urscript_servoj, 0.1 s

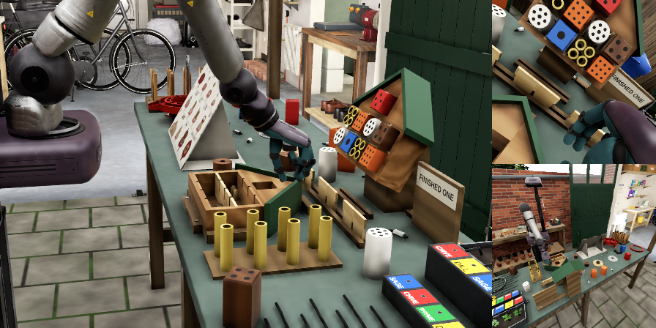R joints 10 38 14 116 24 -15 -30, 555 25 124, 5 0 -100, 100 3 5, 18, tips 15 30 124, 24 63 125, 6 64 125, -10 40 66, -21 39 59. Torso joints 784. Base. Camera 158 -1192 561, 23 92 -31, 97 -23 2
servoj([0.1831, 0.6635, 0.2376, 2.0232, 0.4164, -0.2539, -0.5182])
rq_move(207)
set_thumb([0.015, 0.030, 0.124])
set_index([0.024, 0.063, 0.125])
set_middle([0.006, 0.064, 0.125])
set_ring([-0.010, 0.040, 0.066])
set_little([-0.021, 0.039, 0.059])
set_torso([0.784])
set_base([0.000, 0.000, 0.0000])

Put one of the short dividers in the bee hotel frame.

servoj([0.2943, 0.7707, 0.2564, 1.8204, 0.3247, -0.1685, -0.5256])
set_thumb([0.015, 0.031, 0.124])
set_index([0.023, 0.064, 0.125])
set_middle([0.007, 0.064, 0.125])
set_ring([-0.010, 0.041, 0.066])
set_base([0.000, 0.000, -0.0001])
